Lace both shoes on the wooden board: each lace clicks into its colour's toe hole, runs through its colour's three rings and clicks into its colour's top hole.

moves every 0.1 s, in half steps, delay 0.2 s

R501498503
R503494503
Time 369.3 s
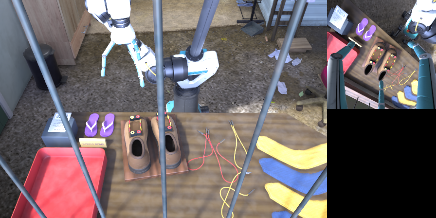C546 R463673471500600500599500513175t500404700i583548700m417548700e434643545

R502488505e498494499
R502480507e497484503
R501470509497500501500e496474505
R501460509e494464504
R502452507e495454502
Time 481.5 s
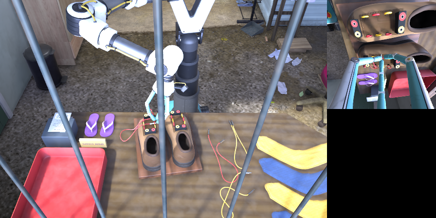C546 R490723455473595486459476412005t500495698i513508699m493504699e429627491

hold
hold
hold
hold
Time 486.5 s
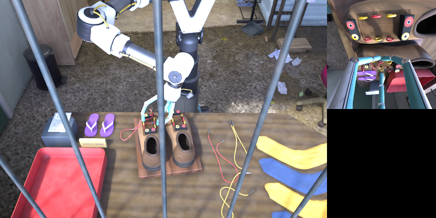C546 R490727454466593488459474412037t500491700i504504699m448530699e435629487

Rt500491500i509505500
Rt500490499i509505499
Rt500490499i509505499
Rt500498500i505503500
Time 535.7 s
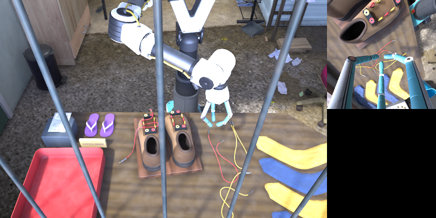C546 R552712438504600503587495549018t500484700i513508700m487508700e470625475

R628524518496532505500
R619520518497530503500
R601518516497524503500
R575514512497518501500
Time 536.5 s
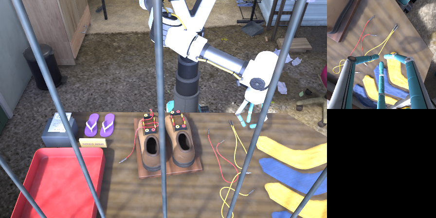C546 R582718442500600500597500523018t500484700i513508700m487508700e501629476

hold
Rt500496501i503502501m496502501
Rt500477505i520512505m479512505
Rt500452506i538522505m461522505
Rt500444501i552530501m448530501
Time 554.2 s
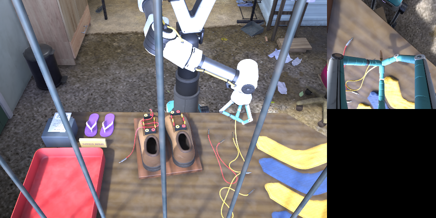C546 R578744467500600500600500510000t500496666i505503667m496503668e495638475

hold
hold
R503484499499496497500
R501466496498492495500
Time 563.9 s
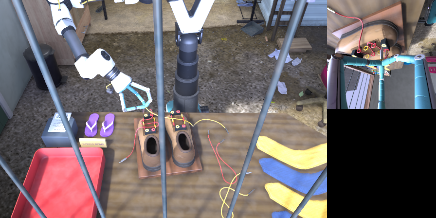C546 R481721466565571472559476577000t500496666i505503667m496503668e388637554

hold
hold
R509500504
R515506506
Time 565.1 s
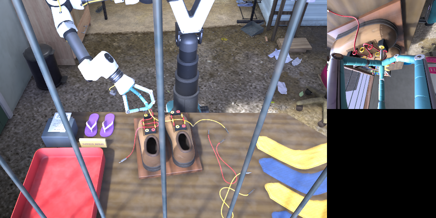C546 R484725466565571473559476577000t500496666i505503667m496503668e388638552

hold
hold
R502502501
R500506500
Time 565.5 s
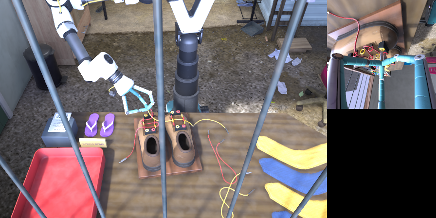C546 R483726466565571473559476577000t500496666i505503667m496503668e388638552

R500512500
R502516501
R502518501
R504518501
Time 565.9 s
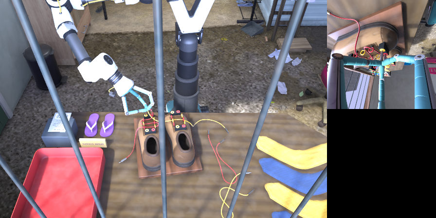C546 R483727466565571472559476577000t500496666i505503667m496503668e389638551

Ri477486483
R503512503
hold
hold
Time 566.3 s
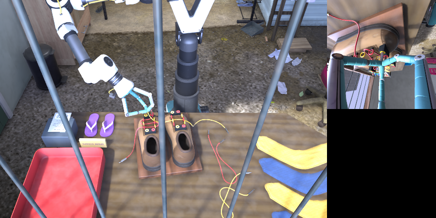C546 R483729465565571472559477577000t500496665i505504666m496503667e389639551

R503504503
R503498503
R503492503
R504486501
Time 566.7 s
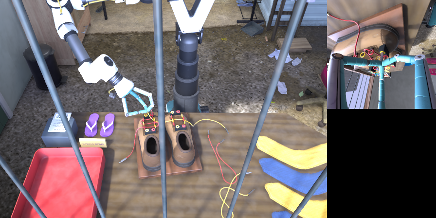C546 R483728466564571472559477577000t500496666i505504666m496503667e389639551

R506486502
hold
hold
hold
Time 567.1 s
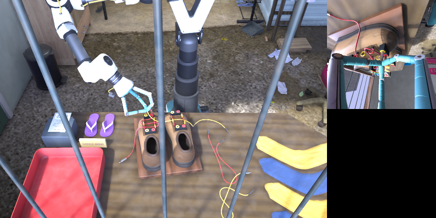C546 R483727465565571473559476577000t500496666i505503666m496503668e388638551

hold
hold
Rt500516488i479487485m521487483
Rt500506495i491494493m510494492
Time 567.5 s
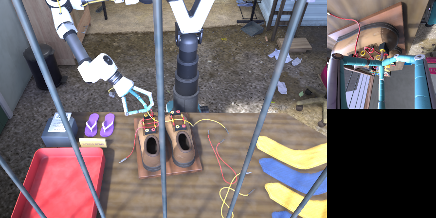C546 R483727466565571473559476577000t500496666i505503666m496503668e388638551

Rt500493500i504502499m496502498
Rt500489502i509505501m490505500
Rt500488503i510506502m489506501
Rt500494502i506503502m494504502
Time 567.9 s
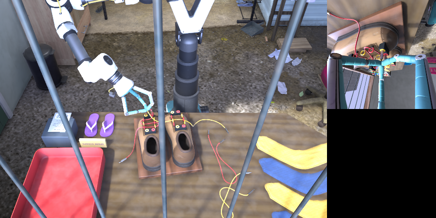C546 R483727466565571473559476577007t500489666i508505666m492505666e388638551

Rt500499500
hold
Rt500501500
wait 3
R499492504
R495484507
R488474508
R482464512
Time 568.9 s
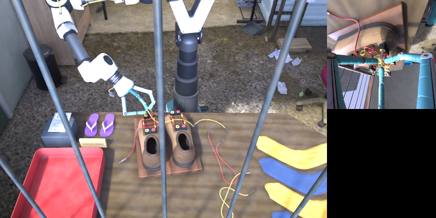C546 R483727466565571473559476577019t500484668i514508668m486508668e388638552

R475448514
R470432516
R466416517
R465406519
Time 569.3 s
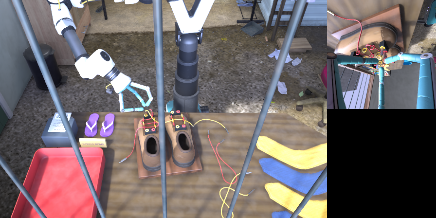C546 R479720467565571472559476577019t500484668i514508668m486508668e387635558

R469410518e497492559
R477428515e496500548
R486454509
R493476506
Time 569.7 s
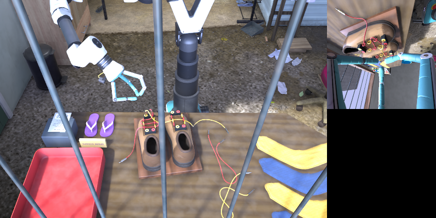C546 R473706470565571472559476577019t500484668i514508668m486508668e387633568

R499490502500498500500
hold
hold
hold
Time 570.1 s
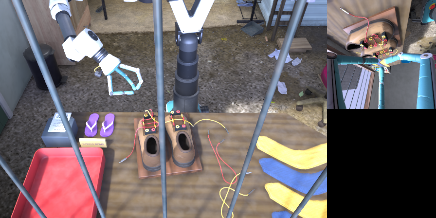C546 R472702470565571473559476577019t500484668i514508668m486508668e387633569

R516496502496496505500
R537492499494490510500
R572488496488478521500
R604484493481466531500
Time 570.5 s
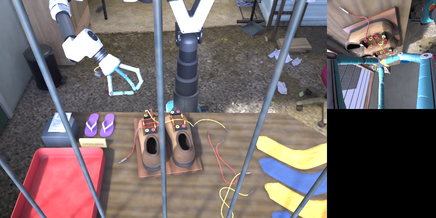C546 R473702470564571473558478578019t500484668i514508668m486508668e387633568

R628482490478456539500
R642478488477450543500
R648478489476446544500
R651478488479444543500e577498302
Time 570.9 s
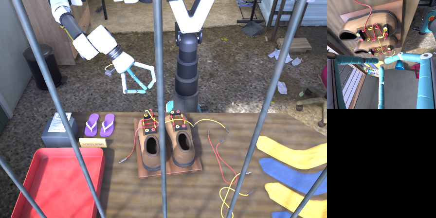C546 R489700470556579477543495590019t500484668i514508668m486508668e389635547

R650484490482442542500e598484302
R648494489483440543500
R645512490486438542500
R645528492489438541500
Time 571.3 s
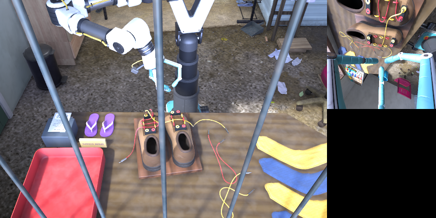C546 R513698468542589483511513599019t500484668i514508668m486508668e405634513

R643540491492436538500e666488359
R642546493494436536500
R641550490497434535500
R640550492500434532500
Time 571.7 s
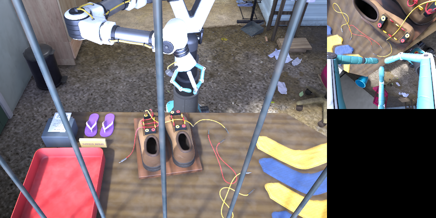C546 R535704466525596490471517594019t500484668i514508668m486508668e434632487

R636550493503436531500
R625548493504442527500
R600538496503454520500
R569526499503466514500
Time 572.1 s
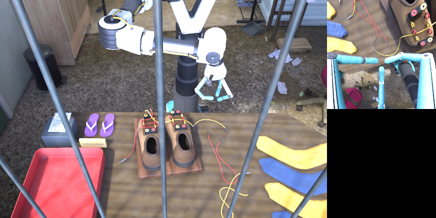C546 R557713465508600497436507576019t500484668i514508668m486508668e467633475

R539514500
hold
hold
hold
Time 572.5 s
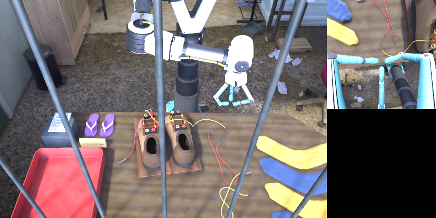C546 R568718465500600500422500563019t500484668i514508668m486508668e480635474

hold
hold
R501498503
hold
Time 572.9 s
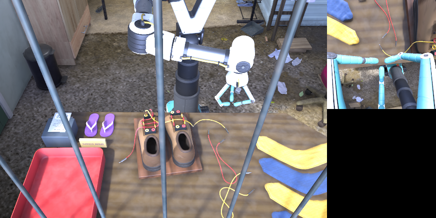C546 R568718464500600500422500563019t500484668i514508668m486508668e480635474

hold
Rt500497504i502501504m498501504
Rt500480519i516509519m484509519
Rt500451530i541524530m459523530
Rt500435524i552530525m448530525
Rt500448510i543525511m457525511
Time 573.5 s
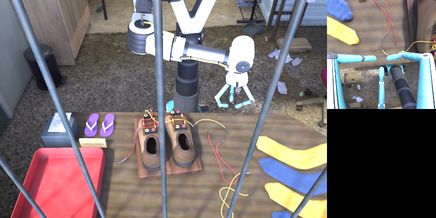C546 R568718464500600500422500563068t500458690i534519689m466520690e480635474

Ri525515501m474515501
Rt500490499i513508499m487508498
hold
hold
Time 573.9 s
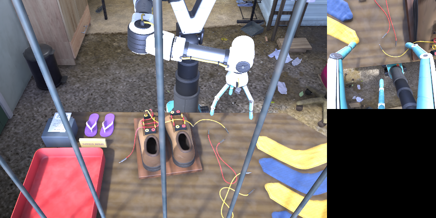C546 R568718464500600500422500563175t500405700i581547700m419547700e480635474

Rt500505500i494496501m507496501
Rt500521505i479488506m520488506
Rt500524506i479488506m521488506
Rt500524504i479488504m521488504
Rt500524503i479488503m521488503
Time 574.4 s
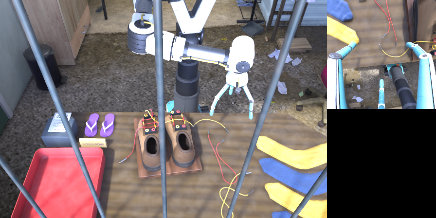C546 R568718464500600500422500563148t500418703i569540703m431540703e480635474

Rt500524501i479488501m521488501
Rt500524500i479488500m521488500
Rt500523499i480489499m520488499
Rt500519498i484491498m516490498
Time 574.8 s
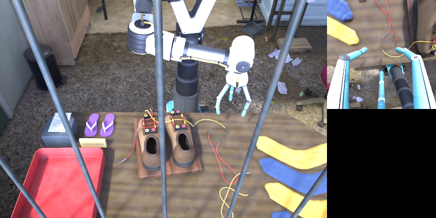C546 R568718464500600500422500563085t500451706i542525707m458525707e480635474

Rt500514497i489493497m512493497
Rt500509497i493495497m508496497
Rt500507496i494496496m506496496
Rt500506496i494497496m506497496
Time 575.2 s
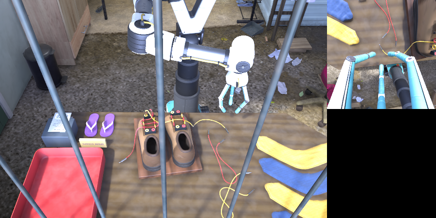C546 R568718464500600500422500563038t500475703i523513704m478513704e480635474

Ri495498497
R501506503t500506499i492496498m507496498
R501522503t500513497i485491495m514491495
R501548503t500502500i498499500m501499500
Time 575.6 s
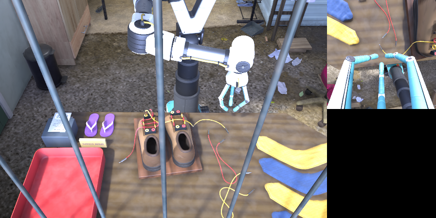C546 R568718464500600500422500563022t500482699i515509700m485509699e480635474

R502578501
R501600503m494504503
R499612502
R499604502
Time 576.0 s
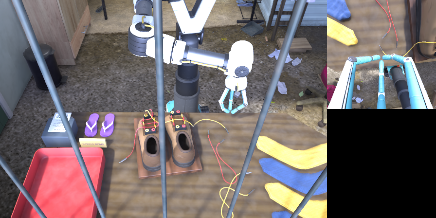C546 R568727464500600500422500563014t500486699i511507699m488507699e481641474

R499582502
R501552503
R501526503
hold
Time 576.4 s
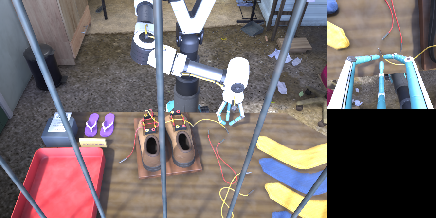C546 R568743464500600500422500563016t500486699i512507699m488507700e482649475

hold
hold
hold
R503506503
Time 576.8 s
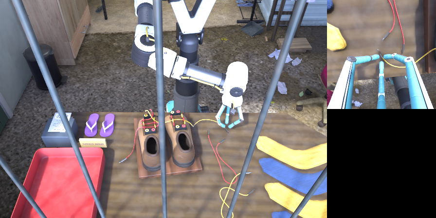C546 R568746464500600500422500563016t500486699i512507699m488507700e482650475

R505516504e506504502
R507528505499502502500
R507532503499504502500
R506532502
R504524501
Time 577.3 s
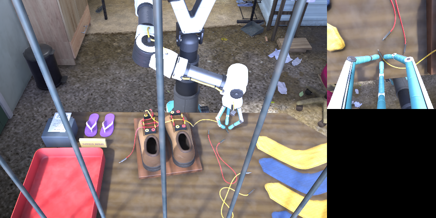C546 R568749465500600500423500563016t500486699i512507699m488507700e484651475

R501514503
hold
hold
Rt500502500i498499500m502498500
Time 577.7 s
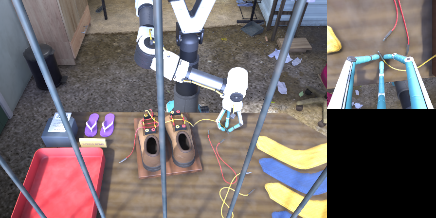C546 R569753465500600500423500564015t500486699i512507699m488507699e485653476

Rt500504500i496498500m504497500
hold
Rt500504500i496498500m504498500
Rt500504500i501500500m504498500
Rt500504500m500501500
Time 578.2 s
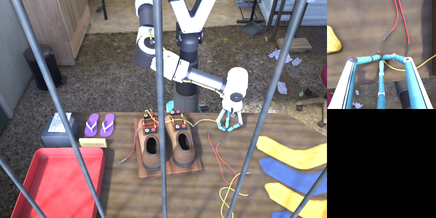C546 R569752465500600500423500564007t500491699i510506700m492505700e485653476

Rt500504500m499501500
Rt500504500
Rt500505500
R499502502500500500500t500503499i496497499m504497499
Rt500505497i491494496m509494496
Ri491494497
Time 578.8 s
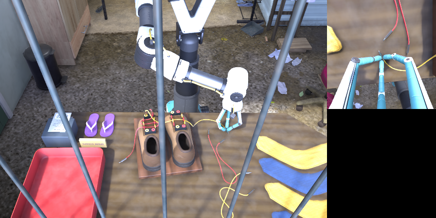C546 R569752465500600500423500564006t500495700i511507699m491506699e485653476

Rt500506498i491494497m507496498
hold
R501500503
hold
hold
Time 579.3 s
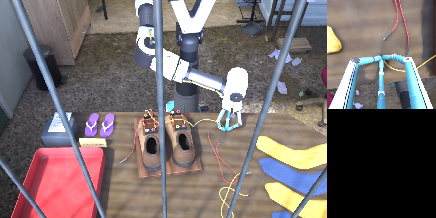C546 R569753465500600500423500564002t500495699i509506699m495503699e485653476

hold
R501498503
R501488503
R501474503
R501460503m506497497
R501454503t500506498i493496498m507496497
R501466503t500507497i491495496m509495496
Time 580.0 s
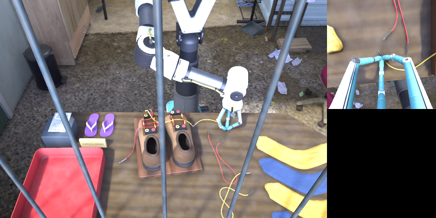C546 R569750465500600500423500564000t500496699i507504698m495503699e484651475

R502480501t500508497i490494496m510494496
Rt500509496i490494495m511493495
Rt500510496i489493495m512492494
Rt500499501i502500502m500500501
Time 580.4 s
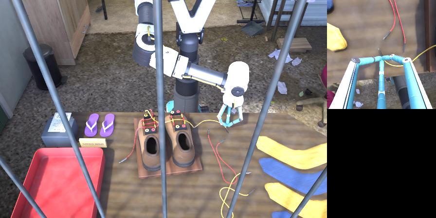C546 R569745465500600500423500564000t500496698i505504698m495503698e484649475

R501498503t500501501i499499502m502498501
hold
Ri495497500
Rt500505498i494496497m506496497
Rt500506498i493496497m507496497
Rt500504498i496497497m505497497
Rt500498499i501500499m499500499
Rt500492500i506503500m494503500
Rt500491500i507504500m493504500
hold
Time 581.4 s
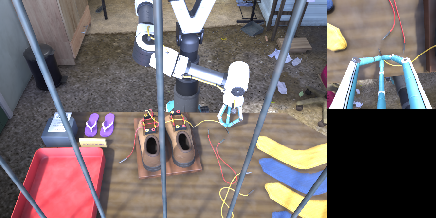C546 R569745465500600500423500564001t500494699i506504699m494504699e484649475

hold
hold
hold
hold
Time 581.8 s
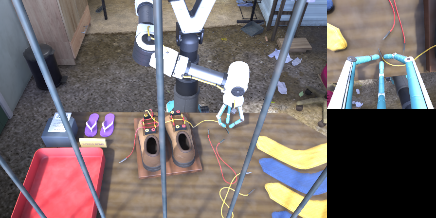C546 R569745465500600500423500564016t500486699i513507699m488507699e484649475

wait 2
R504508501500506500500
R504518501500514500500
R506528500500520500500
R506532500498520499500
R504530501498514499500
R503524503
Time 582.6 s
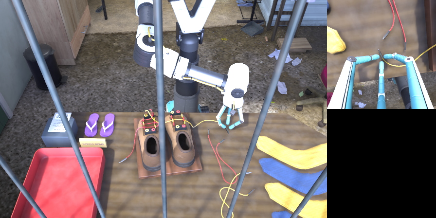C546 R569749464500600500428500570016t500486699i513507699m488507699e485652475

R501514503
hold
hold
Rt500502500i498499500m502499500
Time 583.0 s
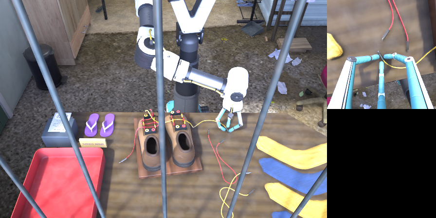C546 R569752464500600500432500573016t500486699i513507699m488507699e485653476

Rt500504500i496498500m504498500
Rt500504500
Rt500504500i496498500m504498500
Rt500505500i496498500m504498500
Ri501500500m504497500
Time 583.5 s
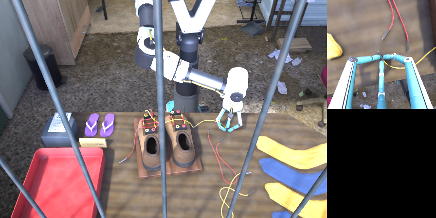C546 R569753464500600500432500573009t500490699i510506699m490506699e485653476

Rt500505500m499500500
Rt500501500i498499500m501500500
Rt500505498i492495498m507497498
Rt500506497i489494496m510495496
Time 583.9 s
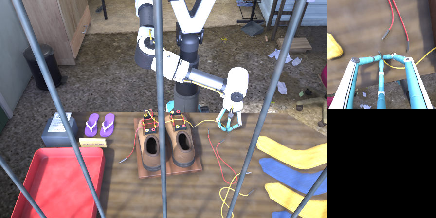C546 R570752464500600499432501573006t500494700i511507700m492504699e485653476

Rt500507497i490494496
Rm508496497
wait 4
R501498503
R501488503
R501474503
R502462501
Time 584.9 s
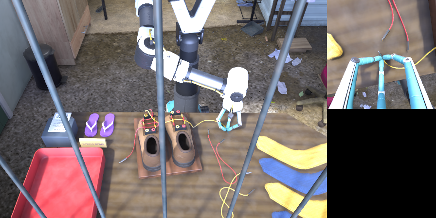C546 R569752464500600500432501573001t500495699i509505699m495503699e485653476

R502454501
R501466503
R501480503
hold
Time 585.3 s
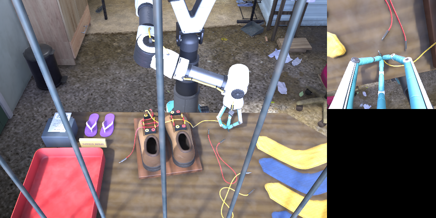C546 R569747464500600499432501573001t500495699i508505699m495503699e484650475

hold
hold
R501478503
R499454502
R490418503500494500500
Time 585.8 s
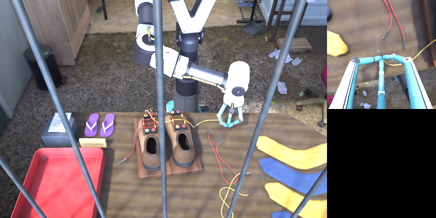C546 R569745464500600500432500573001t500495699i508505699m495503699e484649475

R483390504502490501500
R477370504502486501500
R473364503500484500500
R471362504500482500500
